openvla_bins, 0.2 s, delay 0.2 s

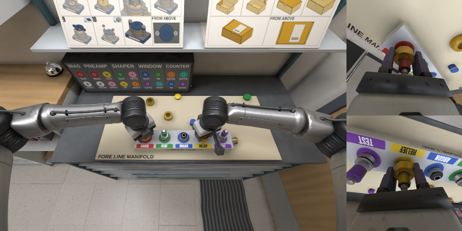R 126 79 568, 0 52 85, -92 34 -21, 42. L -119 79 568, 0 52 85, 77 -55 33, 44. Base. Head 0 59. Camera 605, 0 -52 -85

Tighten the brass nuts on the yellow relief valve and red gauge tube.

128 128 128 128 172 200 88 128 128 128 128 170 197 91 128 128 128 128 128
